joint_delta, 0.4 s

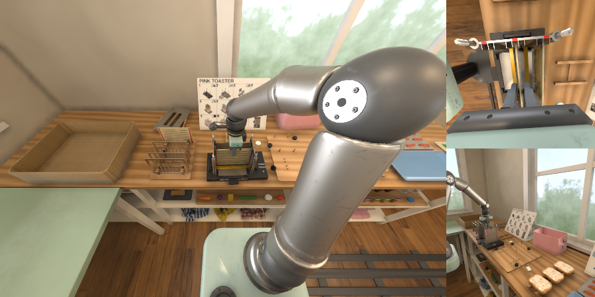R joints 19 13 38 121 -10 49 -67, 430 101 956, 0 0 -100, 100 3 0, 14. Torso joints 474. Base. Camera 10 150 1480, 64 0 -77, 0 -100 0

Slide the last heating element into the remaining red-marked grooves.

R512452511445544591466500 B500500500
